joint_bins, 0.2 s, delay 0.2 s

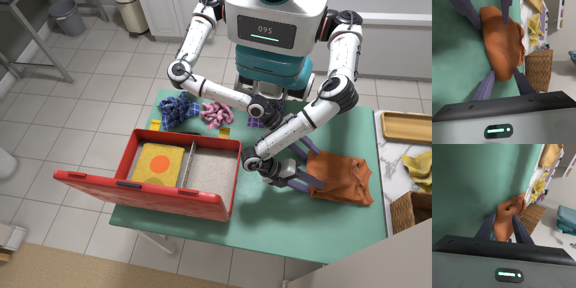R joints 75 4 -99 94 -127 26 104, 386 269 38, 12 84 -53, -13 55 83, 48. L joints 97 10 -129 64 89 -108 -119, 510 310 39, -19 79 -58, -13 56 81, 54. Torso joints 284. Base. Camera 917 225 932, -43 -28 -86, -41 91 -9

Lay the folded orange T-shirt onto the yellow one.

128 131 128 131 129 128 127 95 127 126 129 127 128 127 128 108 128 128 128 128
